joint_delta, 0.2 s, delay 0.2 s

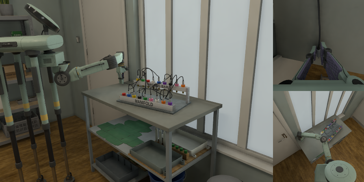R joints -9 102 -93 77 -78 90 124, 632 444 831, 1 0 -100, -62 -79 -1, 11. Torso joints 574. Base. Camera 706 -1586 1313, 3 96 -27, 100 -4 -4

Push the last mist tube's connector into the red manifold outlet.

R564587574558536545448489 B500500500
